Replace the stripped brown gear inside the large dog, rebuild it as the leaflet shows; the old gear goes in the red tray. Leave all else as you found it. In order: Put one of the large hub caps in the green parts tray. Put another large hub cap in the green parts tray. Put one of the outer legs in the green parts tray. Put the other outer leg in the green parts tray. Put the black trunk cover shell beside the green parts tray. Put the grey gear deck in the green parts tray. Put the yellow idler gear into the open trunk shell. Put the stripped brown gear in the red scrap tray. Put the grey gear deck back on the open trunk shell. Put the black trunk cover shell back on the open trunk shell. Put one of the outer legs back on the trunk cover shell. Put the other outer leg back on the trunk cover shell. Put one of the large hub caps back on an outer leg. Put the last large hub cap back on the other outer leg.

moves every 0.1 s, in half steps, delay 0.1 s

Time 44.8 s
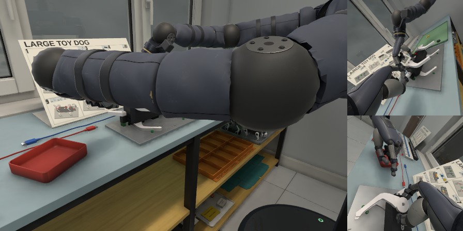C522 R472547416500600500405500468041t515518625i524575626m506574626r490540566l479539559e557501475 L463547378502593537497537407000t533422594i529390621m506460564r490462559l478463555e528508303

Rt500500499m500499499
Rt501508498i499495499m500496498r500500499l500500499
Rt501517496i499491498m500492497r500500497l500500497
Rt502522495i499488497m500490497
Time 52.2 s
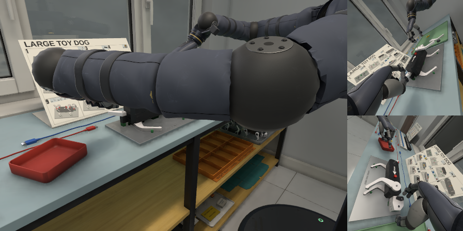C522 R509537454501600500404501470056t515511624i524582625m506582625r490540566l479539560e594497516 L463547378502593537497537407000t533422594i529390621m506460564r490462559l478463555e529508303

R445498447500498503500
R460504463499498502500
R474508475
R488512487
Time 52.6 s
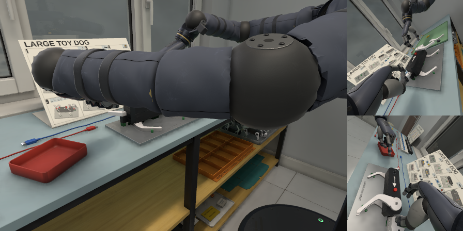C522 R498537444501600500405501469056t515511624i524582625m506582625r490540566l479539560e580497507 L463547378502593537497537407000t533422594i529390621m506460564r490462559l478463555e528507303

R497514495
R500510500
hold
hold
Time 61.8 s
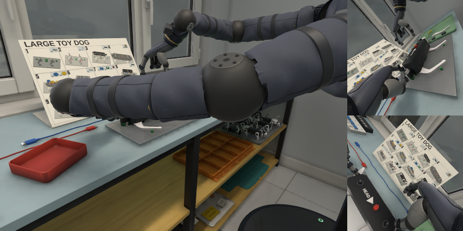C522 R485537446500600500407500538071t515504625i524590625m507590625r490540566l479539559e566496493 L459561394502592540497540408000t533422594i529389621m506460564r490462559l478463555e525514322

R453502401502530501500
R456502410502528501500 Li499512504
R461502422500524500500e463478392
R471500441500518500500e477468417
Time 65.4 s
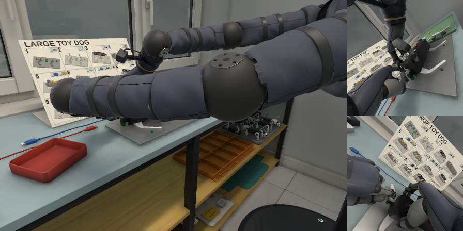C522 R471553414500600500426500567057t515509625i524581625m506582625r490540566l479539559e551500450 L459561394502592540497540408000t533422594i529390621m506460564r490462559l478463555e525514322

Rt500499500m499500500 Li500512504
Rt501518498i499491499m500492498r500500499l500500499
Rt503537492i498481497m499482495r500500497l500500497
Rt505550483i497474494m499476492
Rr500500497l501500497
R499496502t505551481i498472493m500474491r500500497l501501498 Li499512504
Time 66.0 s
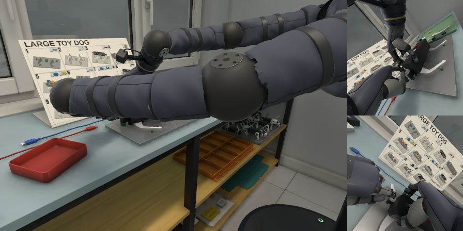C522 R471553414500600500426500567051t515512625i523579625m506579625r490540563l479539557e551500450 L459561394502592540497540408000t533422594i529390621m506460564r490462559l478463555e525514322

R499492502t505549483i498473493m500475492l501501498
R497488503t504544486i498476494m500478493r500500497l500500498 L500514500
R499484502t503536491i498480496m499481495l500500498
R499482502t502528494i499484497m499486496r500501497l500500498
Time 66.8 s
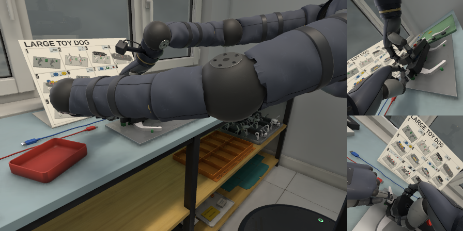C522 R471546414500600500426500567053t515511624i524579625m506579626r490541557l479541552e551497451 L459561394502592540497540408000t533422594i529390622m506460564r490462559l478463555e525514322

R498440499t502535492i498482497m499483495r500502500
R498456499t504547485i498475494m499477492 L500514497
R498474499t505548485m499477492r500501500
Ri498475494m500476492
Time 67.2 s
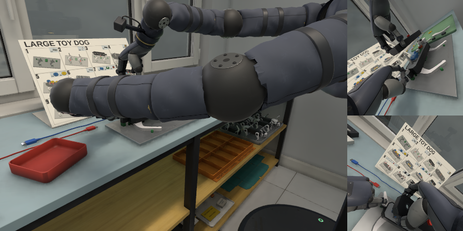C522 R471534414500600500426499567051t514512624i524578625m506578625r490543556l478542551e550489451 L459561394502592540497540408000t533422594i529390621m506460564r490462559l478463555e525514322

R497498500t504544487i497476495m499478493 Li499511503
Rt503539490i498479496m499480494
Rt503533493i498483497m499484495
R502502501t502526496i499486498m500487497r500501499 L500512497
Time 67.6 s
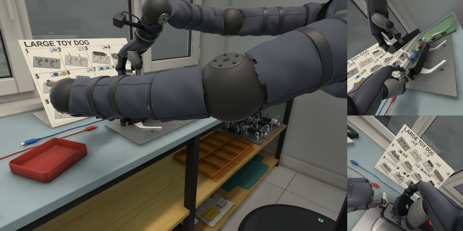C522 R471532414500600500426500567051t514511624i524578625m506578625r490543556l478542551e550489451 L459561394502592540497540408000t533422594i529390621m506460564r490462559l478463555e524514322

R506502511500502500500t502522497i499488498m500489497 L500504497
R513502525500504500500t502521497i499489498e504488532 L501492496
R525502545500504500500t502523497i499488498e509486557 L503476490
R539500565500506500500t503532494i498484498m499485496e516492580 L505462478
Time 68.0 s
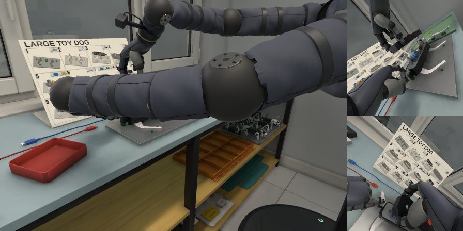C522 R472533416500600500427500568052t514510624i524578625m507578626r490543556l478542551e550488455 L459560394502592539497539408000t533422594i528393622m506460564r490462559l478463555e524513322

R550502580498508499500t504543489i498479496m499480494e524500592 L510454461i501500500
R556502588500510497500t504545487i498477495m499479493e533506594 L514456446i501492498
R558504592501510498500e538508591 L516464445i501490497
R557504591501510498500t504542488i498478495e544506587 L513470454
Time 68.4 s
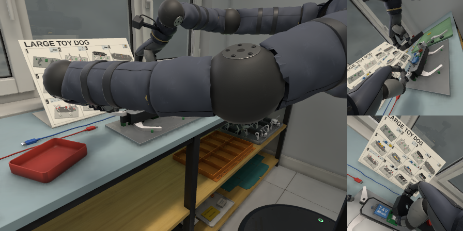C522 R482533433499600500430500572051t515511624i524578625m506578625r490544556l478542551e555488474 L461552386501593537497537407000t533422594i529397624m506460564r490462559l478463555e526510311

R558504592498510499500t503540490i498480496m500481494e547504583 L509480468500502500500
R560504593500510497500t503535492i498482496m500483495e553502580 L506488481
R557504594501512498500t502530494i498484497m499485496e560498578
R557512591501512498500t502526496i498487498m499487497
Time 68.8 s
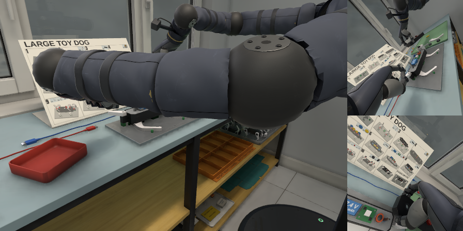C522 R494534453499600500436500577051t515511625i524578625m507578625r490544556l478542551e566489493 L463547379501593537496537407000t533422594i529390621m506460564r490462559l478463555e528508304

R554516588500510497500t502523496i499488498m499489497 L500500497
R554522588498510499500t502522497i499489498m500490497
R555530587500510500500t502524496i499488498m500488497e571508556 L500500500
R555534587501510498500t502533493i498483497m500484495
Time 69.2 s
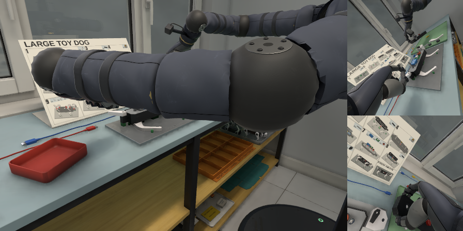C522 R505538473500600500443500582052t515511624i524578625m506578626r490544556l478542551e580491508 L463547378502593537496537407000t533422594i529390621m506460564r490462559l478463555e528508303

R553540585501510498500t503541490i498480496m499481494
R552544581501510498500t503543488i498478495m499480493
R549546579500510500500
R547546574500508500500t504541489i498479496
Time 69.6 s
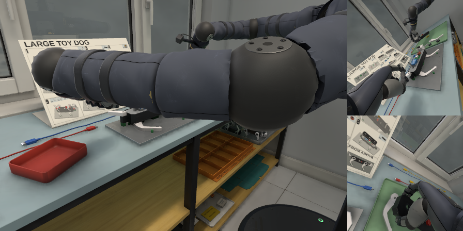C522 R517546491500600500449500586051t514511624i524578625m506578626r490544556l478542551e595494518 L463547378502593537496537407000t533422594i529390621m506460564r490462559l478463555e528508304

R539550559501506498500t504539490i498480496m499481494
R526554541501504498500t503535492i498482497m499483495
R511554520500504500500t503531494i498484498m499485496
R503548505t502528495i498485498m500486496
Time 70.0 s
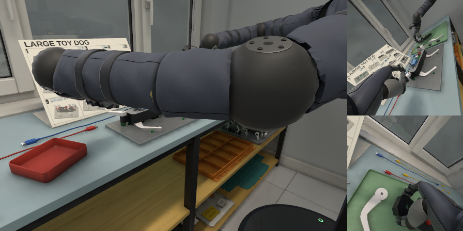C522 R525557505500600500453500588052t514511624i524578625m506578626r490544556l478542551e606497522 L463547378502593537496537407000t533422594i529390621m506460564r490462559l478463555e528508304

R500534500t502526496i499486498m500487497
R501522498t501519498i499490499m500491498
R501510498t500507500i500497500m500497500
Rt500500499i500501500m500501500
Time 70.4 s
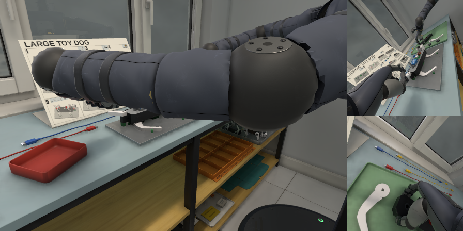C522 R525565505500600500454500589052t514510624i524578626m506578625r490544556l478542551e606500521 L463547378502593537496537407000t533422594i529390621m506460564r490462559l478463555e528508304

Rt500499500i500503500m500502500 L500500500
R500504500t500498500i500503500m500503500
Rt500497500i500504500m500504500
Rt501491500i500510500m500511500r500498504l500498504
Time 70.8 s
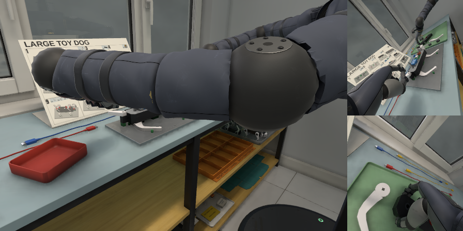C522 R525566505500600500454500589058t514508624i524581626m506580626r490544556l478542551e606500521 L463547378502593537496537407000t533422594i529390621m506460564r490462559l478463555e528508303

Rt501494500m500509500l500499503
Rt500498500r500498507l501498506
Rr500499504l500500503
Rr500500504l500500503
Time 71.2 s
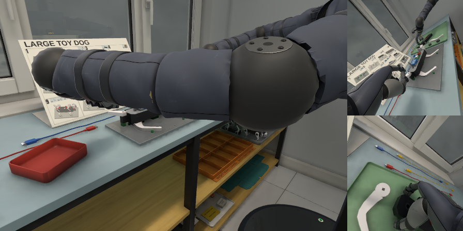C522 R525566505500600500454500589074t515501624i524590626m506590626r490541560l478540555e606500521 L463547378502593537496537407000t533422594i529390621m506460564r490462559l478463555e528508303

Rt500501500r500500502l500500502
Rr500500502
Rr500500502
Rl501500501
Rr500499501
Rl500499501
R501500498
hold
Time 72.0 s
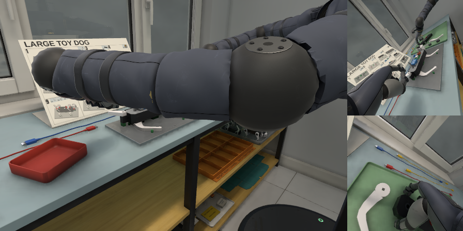C522 R525566505500600500454500589073t515503624i524590626m506590626r490540566l479539559e606500521 L463547378502593537496537407000t533422594i529390621m506460564r490462559l478463555e528508303

hold
hold
R502486501
R502472501
R500454500
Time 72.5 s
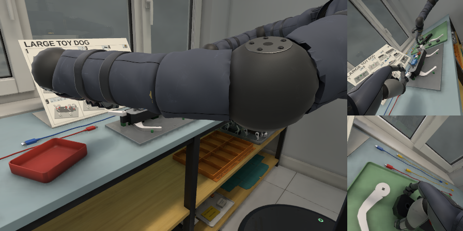C522 R525565505500600500454500589073t515503624i524590626m506590626r490540566l478539560e607500522 L463547378502593537496537407000t533422594i529390621m506460564r490462559l478463555e528508303

R500444497
R501454498
R500470500e505484504
R500486500e503488503
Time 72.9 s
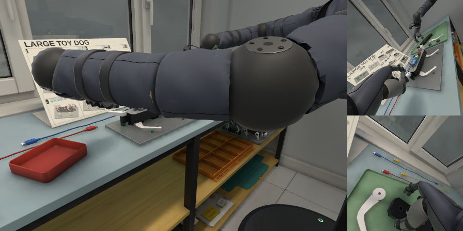C522 R525555505500600500454500589073t515503624i524590626m506590626r490540566l478539560e607497522 L463547378502593537496537407000t533422594i529390621m506460564r490462559l478463555e528508303

hold
hold
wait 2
Rt500499500i499502500m499494499
Rt500494501i496507500m498477491
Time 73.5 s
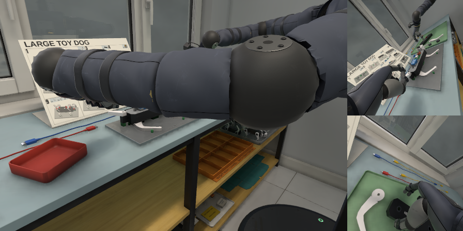C522 R525553505500600500454500589073t515503624i524590626m506590626r490540566l478539560e608495522 L463547378502593537496537407000t533422594i529390621m506460564r490462559l478463555e528508304

Rt500489500i493512499m499458469
Rt500488499i493512498m501463455
Rt500492498
Rm501495483
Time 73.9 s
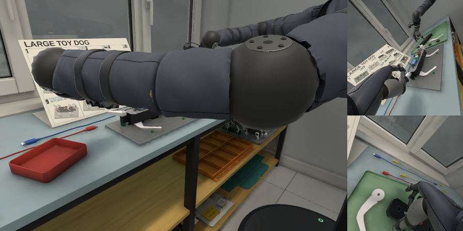C522 R525553505500600500454500589069t515492624i517603625m505549595r490540566l478539560e607495522 L463547378502593537496537407000t533422594i529390621m506460564r490462559l478463555e528508304

Rm500498493
Rm500500496
Rm500500497
Lt500501502i499500500
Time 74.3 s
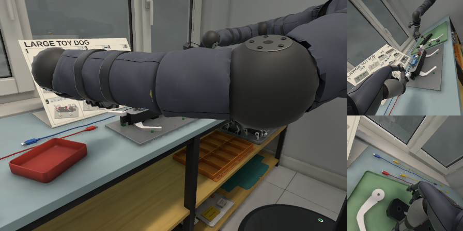C522 R525553505500600500454500589070t515488623i516605624m506543575r490540566l478539560e607495522 L463547378502593537496537407000t533422594i529390621m506460564r490462559l478463555e528508304

Lt499514515i496500501m500500501
Lt495539529i491502502m500499505r500500502l500500501
Lt490565529i490504502m501499506r500499505l501499502
Lt486572515i492504502m501498507l501499503
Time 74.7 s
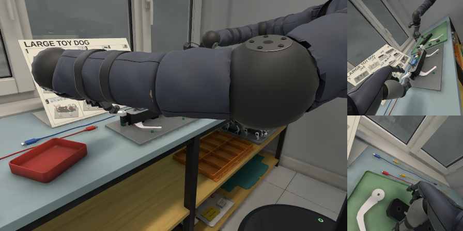C522 R525553505500600500454500589071t515488623i516605624m506544574r490540566l478539560e607495522 L463547378502593537496537407006t530446617i522391623m506460567r490462560l478463555e528508304

Lt488549502i495502501m500498505l501500502
Lt492529495m500498504r500499502
Ll500500501
Lm500499501
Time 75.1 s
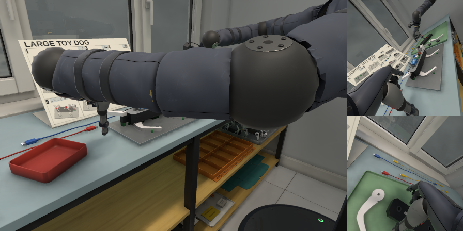C522 R525553505500600500454500589071t515488623i516605624m506544574r490540566l478539560e607495522 L463547378502593537496537407067t516509624i516395624m506457574r490461564l479462558e528508304

Rt500508501i499497501 Lr500499501
R495494490500498500500t500515501i499488501 Lr500499501l501499501
R487488478500496500500t501515498i500488501
R476476458500494500500t500512492i500488496 Lr500500501
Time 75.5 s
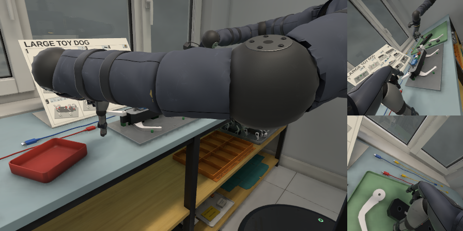C522 R525552504500600500453500588055t515499624i515596626m506544574r490540566l478539560e607495522 L463547378502593537496537407071t516512623i516396624m506457574r490460565l479462559e528508304

R464464437500492500500t501513484i500489488
R454458421500490500500t501510486i501488483
R449456412500488500500t500505491i501491487e422484465
R448462408500488500500t500503496i501497493
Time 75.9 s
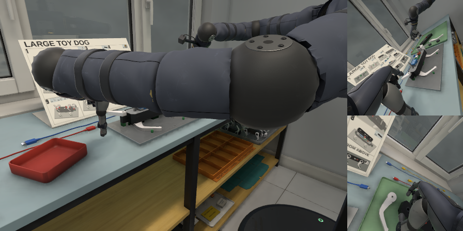C522 R517544489500600500447500585031t516515609i516579611m506544574r490540566l478539560e597495518 L463547378502593537496537407071t516512623i516396624m506457574r490460566l479461559e528508304

R446468406500490500500t500502500i500499500
R445476405500488500500t500509498i501493498m500500498r500501498l501501498
R446482403500486500500t500501500i500499500m500500499r500501500l501500500e426494439
R444488402500486500500m500500501r500500501e428492433
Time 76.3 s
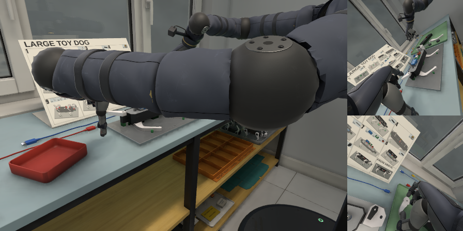C522 R505538469500600500440500580023t516521607i517573607m506544573r490540565l479539559e580493508 L463547378502593537496537407071t516512623i516396624m506457574r490460566l479461559e528508303

R444494402500488500500t500496500m500500501e432496429
R444500402500488500500e438498425
R444500402499486502500e441494421
R446498403499488502500
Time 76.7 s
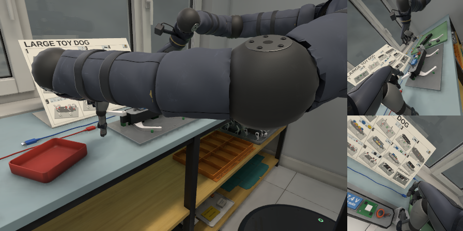C522 R493537447501600500433500574027t516517606i516576608m506544574r490540566l479539560e565492492 L463547378502593537496537407071t516512623i516396624m506457574r490460566l479461559e528508304

R448498408500488503500
R454504421500490503500
R464514437499492502500
R479532463
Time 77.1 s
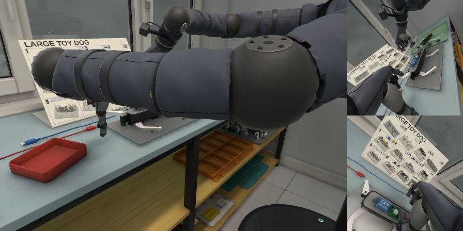C522 R483538428500600500427500568027t516517606i516576608m506544574r490540566l479539560e555491474 L463547378502593537496537407071t516512623i516396624m506457574r490460566l479461559e528508303

R492546485
R497542497
R499526502e502504501
R502514501e502500504
